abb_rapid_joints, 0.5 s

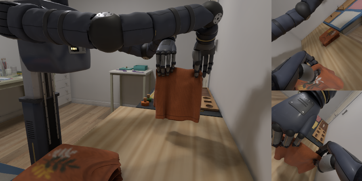R joints 81 9 -65 53 96 -79 -50, 628 25 263, 0 0 -100, 1 100 0, 2, tips 16 44 122, 20 62 126, 4 60 125, -13 54 122, -27 56 110. L joints 69 30 -58 99 92 -80 -28, 491 32 262, 0 0 -100, 1 100 0, 2, tips 15 -42 123, 20 -59 125, 4 -59 125, -13 -54 123, -28 -54 109. Torso joints 734. Base. Camera 593 -666 355, -28 93 -24, 96 29 1
T_ROB_R: MoveAbsJ [81.3,9.0,-64.6,53.0,96.1,-79.0,-49.5], vmax, fine, tool0;
T_ROB_R: g_MoveTo 2.3;
T_ROB_R: Set_thumb [16.1,43.6,121.7];
T_ROB_R: Set_index [20.1,61.7,125.7];
T_ROB_R: Set_middle [4.0,60.0,125.2];
T_ROB_R: Set_ring [-12.8,54.3,121.8];
T_ROB_R: Set_little [-27.3,56.2,109.6];
T_ROB_L: MoveAbsJ [69.3,30.2,-57.8,99.1,92.0,-80.4,-27.5], vmax, fine, tool0;
T_ROB_L: g_MoveTo 2.0;
T_ROB_L: Set_thumb [15.2,-41.6,122.5];
T_ROB_L: Set_index [19.6,-58.6,125.4];
T_ROB_L: Set_middle [3.6,-58.5,125.5];
T_ROB_L: Set_ring [-12.5,-54.4,122.6];
T_ROB_L: Set_little [-27.6,-53.8,109.4];
Set_torso [733.8];
Set_base [0.0,0.0,0.0];

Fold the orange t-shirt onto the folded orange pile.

T_ROB_R: MoveAbsJ [80.9,8.9,-65.1,52.8,96.2,-78.4,-50.0], vmax, fine, tool0;
T_ROB_R: g_MoveTo 0.0;
T_ROB_R: Set_thumb [19.1,68.8,108.5];
T_ROB_R: Set_index [19.8,40.8,117.6];
T_ROB_R: Set_middle [4.5,50.3,121.0];
T_ROB_R: Set_ring [-12.8,54.2,121.8];
T_ROB_R: Set_little [-27.2,56.1,109.6];
T_ROB_L: MoveAbsJ [69.0,30.4,-58.2,99.1,91.7,-79.8,-27.8], vmax, fine, tool0;
T_ROB_L: g_MoveTo 0.0;
T_ROB_L: Set_thumb [19.4,-70.0,107.8];
T_ROB_L: Set_index [19.5,-39.7,117.0];
T_ROB_L: Set_middle [4.4,-48.1,120.8];
T_ROB_L: Set_ring [-12.5,-52.3,121.8];
T_ROB_L: Set_little [-27.5,-53.7,109.3];
Set_torso [760.6];
